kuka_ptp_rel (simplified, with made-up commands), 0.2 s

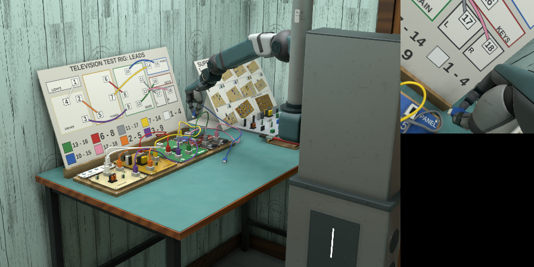R joints -74 80 34 24 -9, 268 782 109, 12 6 -99, 14 99 8, 2, tips 16 34 124, 16 57 126, 7 45 62. Torso joints 695. Base. Camera -1364 -518 698, 75 58 -31, 62 -79 0

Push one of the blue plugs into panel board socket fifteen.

PTP_REL {A1 -0.43, A2 1.99, A3 -0.45, A4 -1.62, A5 0.20}
GRIP(0.0)
SET_thumb({thumb_x -1.0, thumb_y -7.0, thumb_z 2.9})
SET_index({index_x -2.1, index_y 8.5, index_z 3.1})
